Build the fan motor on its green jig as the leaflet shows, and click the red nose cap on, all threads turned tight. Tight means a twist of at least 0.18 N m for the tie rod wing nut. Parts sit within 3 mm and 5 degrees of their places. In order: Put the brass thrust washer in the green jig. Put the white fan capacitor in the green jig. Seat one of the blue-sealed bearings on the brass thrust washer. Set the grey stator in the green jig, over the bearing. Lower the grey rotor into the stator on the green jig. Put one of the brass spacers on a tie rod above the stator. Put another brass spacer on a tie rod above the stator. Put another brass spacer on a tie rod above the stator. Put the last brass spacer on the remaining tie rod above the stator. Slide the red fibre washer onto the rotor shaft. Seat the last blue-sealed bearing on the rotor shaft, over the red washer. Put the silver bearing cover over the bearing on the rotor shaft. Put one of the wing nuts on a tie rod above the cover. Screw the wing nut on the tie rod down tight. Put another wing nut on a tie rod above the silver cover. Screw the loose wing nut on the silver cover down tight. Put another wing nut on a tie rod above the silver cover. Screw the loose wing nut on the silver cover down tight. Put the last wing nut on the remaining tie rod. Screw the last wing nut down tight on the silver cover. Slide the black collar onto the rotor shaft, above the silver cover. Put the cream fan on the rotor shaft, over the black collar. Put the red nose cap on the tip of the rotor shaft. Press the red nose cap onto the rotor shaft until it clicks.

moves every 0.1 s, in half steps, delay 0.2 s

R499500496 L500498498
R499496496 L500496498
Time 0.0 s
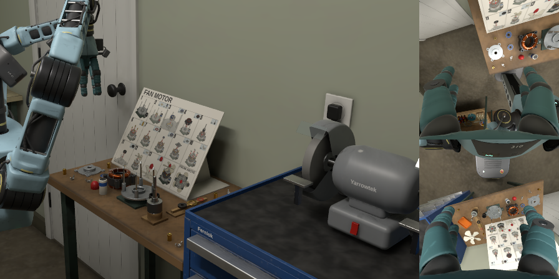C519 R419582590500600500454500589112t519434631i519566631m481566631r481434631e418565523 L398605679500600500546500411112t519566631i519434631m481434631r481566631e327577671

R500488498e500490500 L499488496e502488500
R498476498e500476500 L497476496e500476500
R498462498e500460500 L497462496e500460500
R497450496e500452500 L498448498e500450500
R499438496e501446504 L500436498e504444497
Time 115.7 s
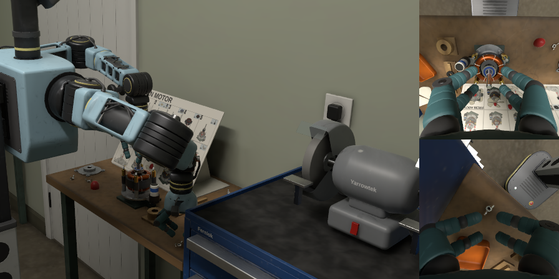C519 R486673552500600500401500513019t519483609i519518610m481518609r481482610e478583484 L451640617500600499432500573038t519527631i519473631m481473631r481527631e398574671

L442474561i500501500m500501500e438482545
L423490584e411488559
L410500595e392496564
L405504600e381504559
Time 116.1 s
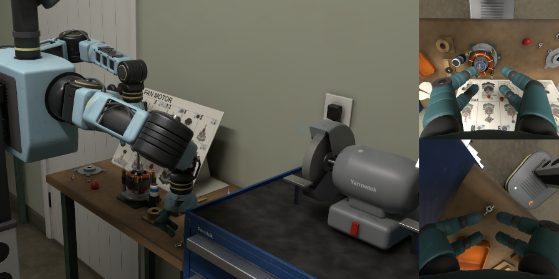C519 R486673552500600500401500513019t519483609i519518610m481518609r481482610e478583484 L445633623500600500432500573037t519526631i519473631m481473631r481527631e392570675

L403504603e368506553
L403506603e364510541
L405516602e365514529
L407530598
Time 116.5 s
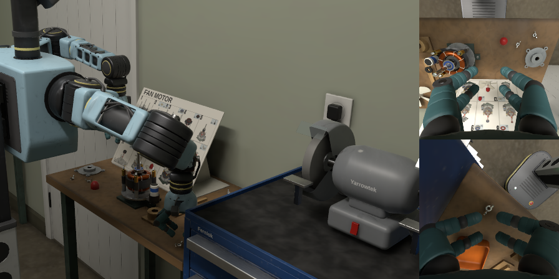C519 R486673552500600500401500513019t519483609i519518610m481518609r481482610e478583484 L430634639501600499432501573036t519526631i519474631m481474631r481526631e373570685

L412552591
L419572584
L428590575
L435602568
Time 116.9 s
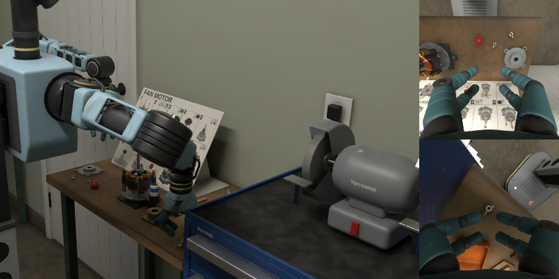C519 R486673552500600500401500513019t519483609i519518610m481518609r481482610e478583484 L416639655501600499432501573036t519526631i519474631m481474631r481526631e350573689

L440608563
L443606556
L458594542
L471576524e492514497
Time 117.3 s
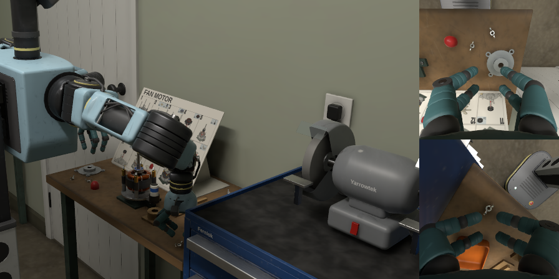C519 R486673552500600500401500513019t519483609i519518610m481518609r481482610e478583484 L406655666500600499432501573036t519526631i519474631m481474631r481526631e336580688

L486550512e504510499
Le502500502
hold
hold
